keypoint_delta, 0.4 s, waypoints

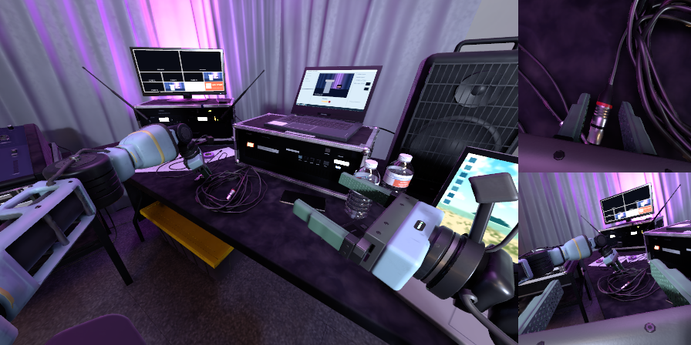R 103 161 230, -64 -7 77, 77 0 64, 110. L -207 378 665, 34 91 24, 32 13 -94, 38. Head 34 28. Camera 396, 0 48 88, 100 0 0

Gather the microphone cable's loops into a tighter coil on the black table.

R500500500 L500502500498499505501500495 E499500
